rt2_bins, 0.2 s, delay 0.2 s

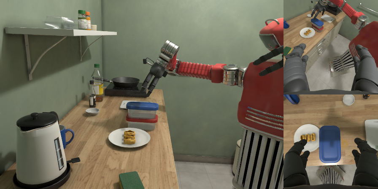R 441 -496 217, 32 -34 -88, -72 -69 0, 126, tips 18 -71 146, 18 71 147, -18 70 147, -18 -71 147. L 430 71 420, -25 -76 -60, -97 22 12, 126, tips 18 74 147, 18 -74 147, -18 -74 147, -18 74 147. Camera 1187 282 494, -65 -71 -27, -74 67 4

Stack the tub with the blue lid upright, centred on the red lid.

1 128 128 128 128 128 128 0 128 128 128 128 128 128 128 128 128 128 128 128 128 128 128 128 128 128 0 128 128 128 128 128 128 128 128 128 128 128 128
